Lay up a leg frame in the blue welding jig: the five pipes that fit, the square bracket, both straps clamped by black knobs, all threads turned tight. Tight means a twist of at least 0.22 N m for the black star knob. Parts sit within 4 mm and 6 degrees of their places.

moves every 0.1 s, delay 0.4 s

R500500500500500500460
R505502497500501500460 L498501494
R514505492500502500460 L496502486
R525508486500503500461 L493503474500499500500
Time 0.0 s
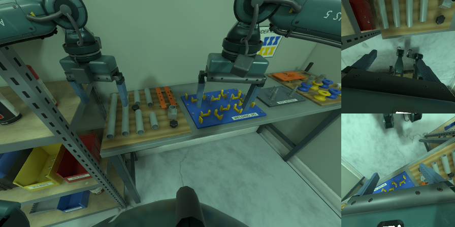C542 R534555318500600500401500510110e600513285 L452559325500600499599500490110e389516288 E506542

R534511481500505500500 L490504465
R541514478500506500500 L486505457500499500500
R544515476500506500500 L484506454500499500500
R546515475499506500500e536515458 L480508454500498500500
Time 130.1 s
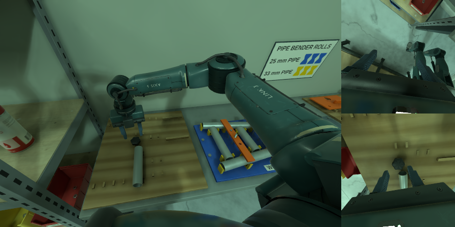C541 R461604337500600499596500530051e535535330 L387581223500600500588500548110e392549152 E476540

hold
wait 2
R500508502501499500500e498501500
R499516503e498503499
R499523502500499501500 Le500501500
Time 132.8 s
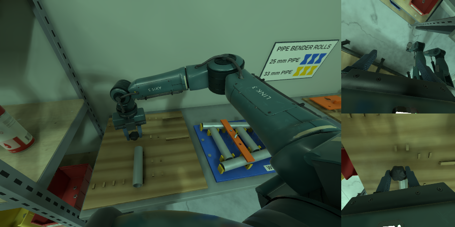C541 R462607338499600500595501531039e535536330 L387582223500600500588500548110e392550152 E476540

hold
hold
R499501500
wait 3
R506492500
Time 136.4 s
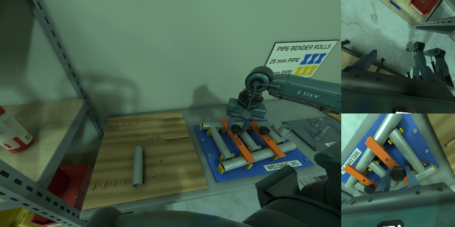C541 R565597338500600500404499528039e621541286 L386582223500600500588500548110e392550152 E476540

R499504501
R498509501
R498511501
R499510501
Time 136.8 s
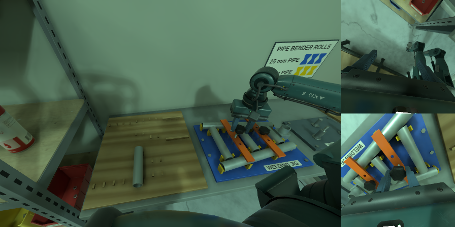C541 R568597338500600501402500521039e621541285 L387582223500600500588500548110e392550152 E476540

R500510500501500501500
R500510500
R500507500
hold
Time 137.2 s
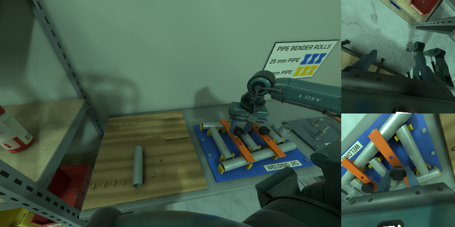C541 R567601338501600500402500521039e621541285 L387582223500600500588500548110e392550152 E476540

hold
R500500499500510500504
R500500499500523500500
R500500499500539500500
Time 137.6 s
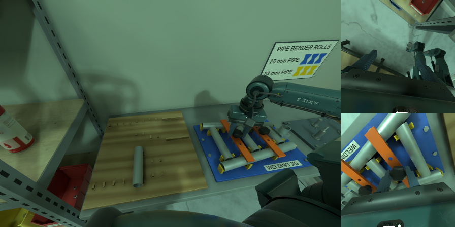C541 R567604338500600501402500521039e621541285 L387582223500600500588500548110e392550152 E476540

R500500499500551500500
R500500499500557501500
R500500499500559501500e500502500
R500500499500559501500
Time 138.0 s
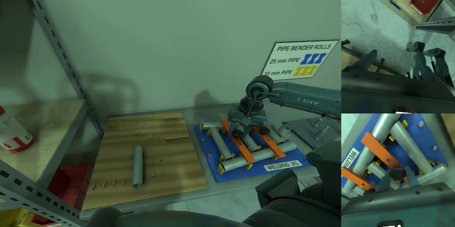C541 R567604338500600501409500541039e621541285 L387582223500600500588500548110e392550152 E476540

R500500499500559501500
R500500499500559501500
R500500499500559501500
R500500499500559501500
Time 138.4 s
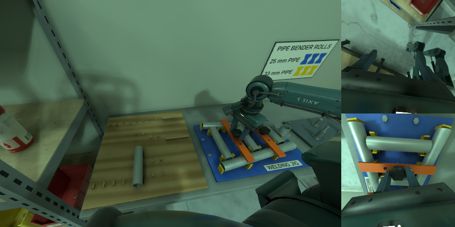C541 R567603338500600501466499594039e621541285 L387581223500600500588500548110e392549152 E476540

R500500499500559501500
R500500499500559501500
R500500499500559501500
R500500499500559501500e500503499 Le501500500
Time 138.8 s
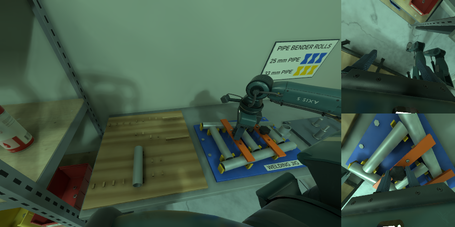C541 R567603338500600501547499588039e621541285 L387581223500600500588500548110e392550152 E476540

R500501499500559501500
R500501499500559501500
R500501499500559501500
R500501499500558501500
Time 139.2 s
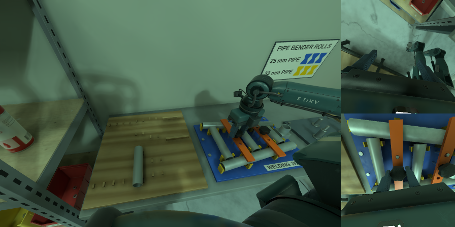C541 R567604338500600501597500524039e621541285 L387581223500600500588500548110e392550152 E476540

R500501499500558501500
R500501499500559501500
R500501499501559501500
R500501499501559501500
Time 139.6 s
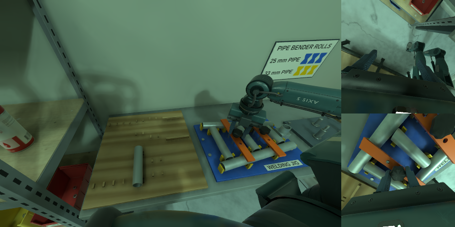C541 R567603338501600501583500444039e621541286 L387581223500600500588500548110e392549152 E476540

R500501499501557501500
R500500500501546501500
R500500500500532500500
R500500499500517500500
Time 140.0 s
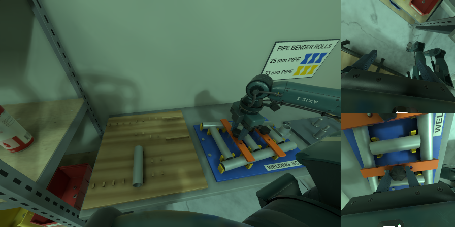C541 R567603338500600501514500401039e621541286 L387581223500600500588500548110e392549152 E476540

hold
hold
hold
R500500499500489500510
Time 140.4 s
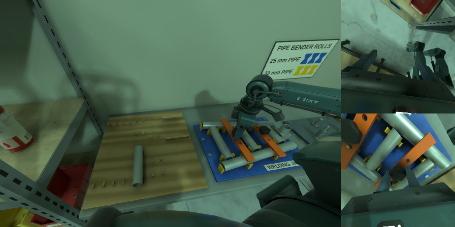C541 R567604338500600500457500410039e621541286 L387581223500600500588500548110e392549152 E476540

R500500499500476500507
R500500499500460500500
R500500499500449500500
R500501499500442500500
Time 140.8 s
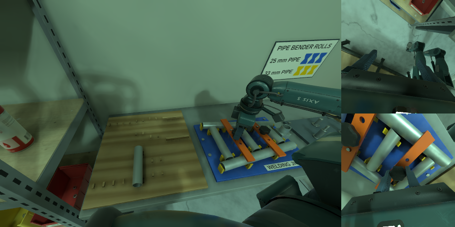C541 R567604338500600501456501410039e621541285 L387581223500600500588500548110e392549152 E476540

R500500500501440500500
R500500501501441500500
R500500501500442500500
R500500500500441499500
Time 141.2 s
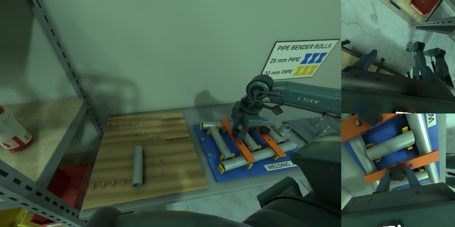C541 R567604338500600500513500401045e621540285 L387581223500600500588500548110e392549152 E476540

R500500500500441499500
R499500500500441500500
R500500500500442500500
R500500500500442500500
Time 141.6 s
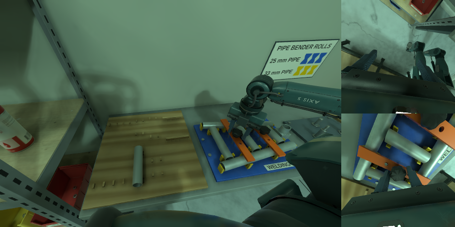C541 R567604338500600500583501444046e621540285 L387581223500600500588500548110e392549152 E476540

R500500500500442500500
R500500500500441500500
R500500500501441500500
R500500500500442500500
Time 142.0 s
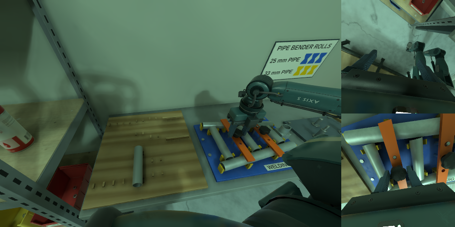C541 R567604338500600501597500524046e621540286 L387581223500600500588500548110e392549152 E476540

R500500500500442499500
R500500500500442499500e500504500 Le501500500
R500500500500441500500
R500499501500441500500
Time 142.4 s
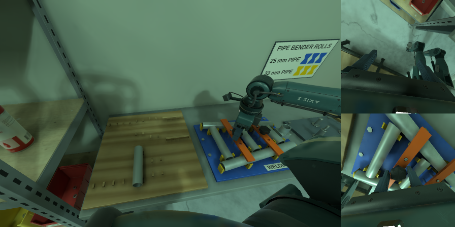C541 R567604338500600501547499588046e621540285 L387581223500600500588500548110e392549152 E476540

R500500500500442500500
R500500500500442500500
R500500500500442500500
R500500500500441499500
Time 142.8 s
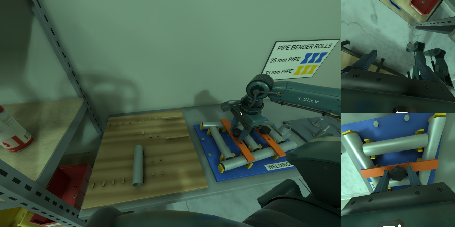C541 R567603338500600501466499594046e621540286 L386580223500600500588500548110e392549152 E476540

R500500500500441499500
R500500500500441500500
R500500500500444500500
R500500500500454500500
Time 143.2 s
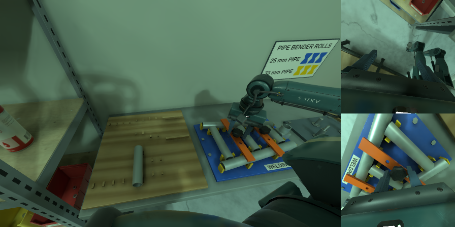C541 R567603338499600501408499539046e621540285 L386580223500600500588500548110e392549152 E476540

R500500500500469500489
R500500500500493500500
R500500500500516500500
R500500500500538500500
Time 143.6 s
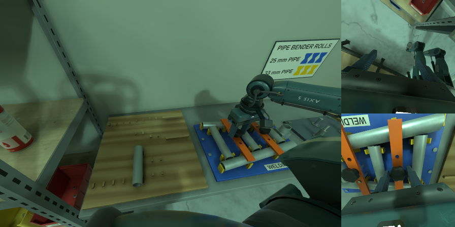C541 R567603338500600501409500460046e621540285 L386580223500600500588500548110e392549152 E476540

R500500500500551500500
R500500500500557500493
R500500500500558500504
R500500500500559500500
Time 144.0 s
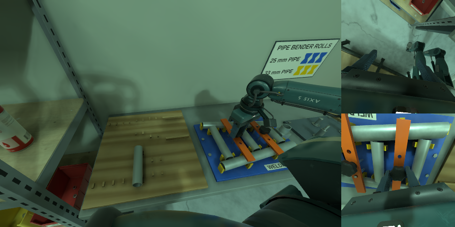C541 R567603338500600501409500459039e621540285 L386580223500600500588500548110e392549152 E476540

R500500499500559500500
R500500499500559501500
R500500500500559501500
R500500500500558501500
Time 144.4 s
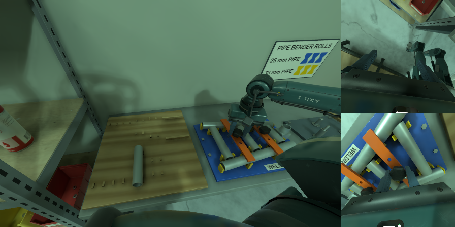C541 R567603338500600501407500538039e621539286 L386580223500600500588500548110e392549152 E476540

R500500500500558500500e500504499 Le501500500
R500500499500559500500
R500500499500559500500
R500500499500559500500
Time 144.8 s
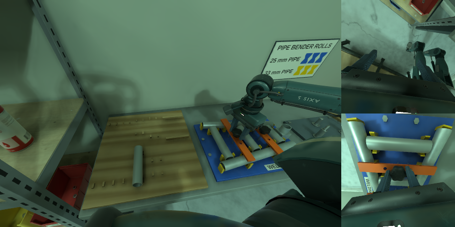C541 R567603338500600501466499594039e621539286 L387580223500600500588500548110e392549152 E476540

R500500499500559500500
R500500499500558500500
R500500499500558500500
R500500499500559500500
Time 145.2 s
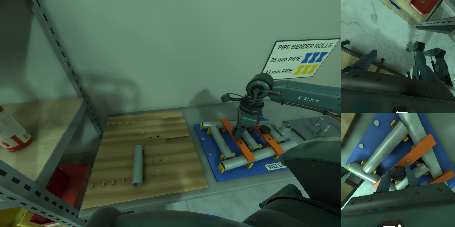C541 R567603338500600501547499588039e621540286 L387580223500600499588500548110e392548152 E476540

R500501499500559500500
R500501499500559500500
R500501499500558501500
R500501499500558501500
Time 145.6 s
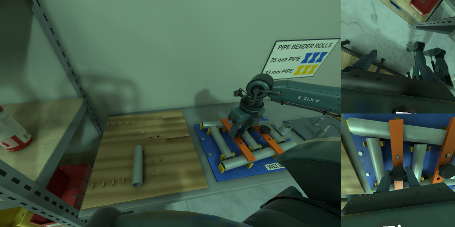C541 R567603338500600501597500525039e621540286 L386580223500600500588500548110e392548152 E476540

R500500499500559500500
R500500499500559500500
R500500499500559501500
R500500499500558501500
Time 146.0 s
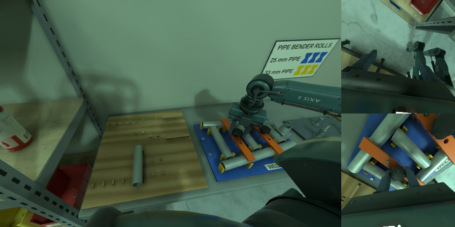C541 R567603338500600501583501445039e621539286 L387580223500600500588500548110e392548152 E476540

R500500499500556501500
R500500499500546500500
R500500499500533500500
R500500499500518500500
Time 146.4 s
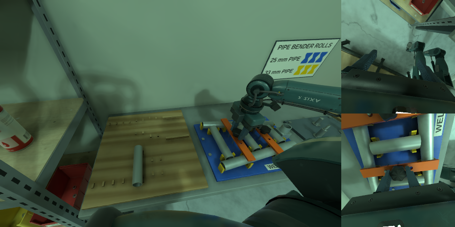C541 R567603338500600501514501401039e621539285 L387580223500600500588500548110e392548152 E476540

hold
hold
hold
R500500499500489500510
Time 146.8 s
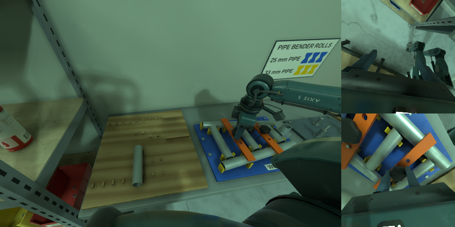C541 R567603338500600501457501410039e621539286 L386580223500600500588500548110e392548152 E476540

R500500499500476500507
R500500500500460500500
R500500501500448500500
R500500501500443500500
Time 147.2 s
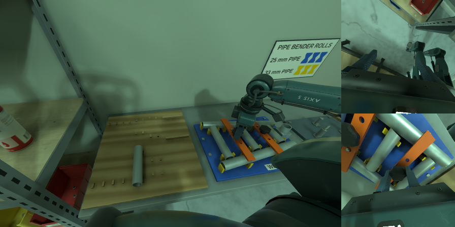C541 R567603338500600501455501410039e621539286 L387580223500600500588500548110e392548152 E476540

R500500500500442500500
R500500500500442500500
R500500500501441500500
R500500500501441500500
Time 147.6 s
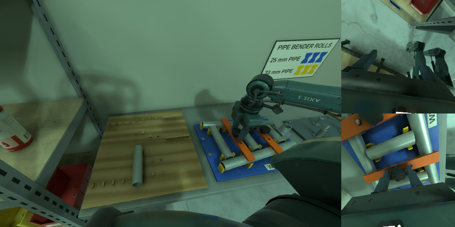C541 R567603338500600500515500401046e621539286 L387580223500600500588500548110e392548152 E476540

R500500499500441499500
R500500500500442499500
R500500500500442500500
R500500500500442500500
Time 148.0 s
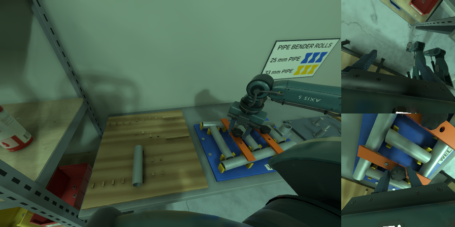C541 R567603338499600501583501445046e621539286 L387580223500600500588500548110e392548152 E476540

R500500500500441500500
R500500500500441500500
R500500500500442500500
R500500500500442500500
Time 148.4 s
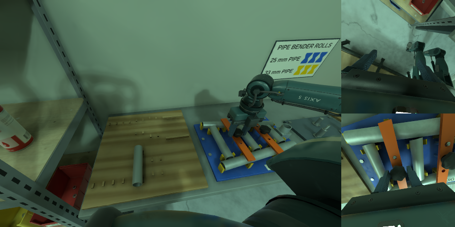C541 R567603338500600501597500524046e621538286 L387580223500600500588500548110e392548152 E476540

R500500500500441499500
R500500500500442499500
R500500500500442500500
R500500500500441500500
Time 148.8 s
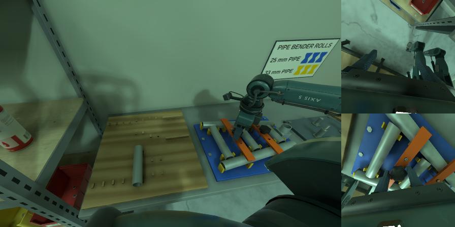C541 R567603338500600501547500588046e621538286 L387580223500600500588500548110e392548152 E476540

R500500500500441500500
R500500500500442500500e501503500
R500500500500442500500
R500500500500441500500
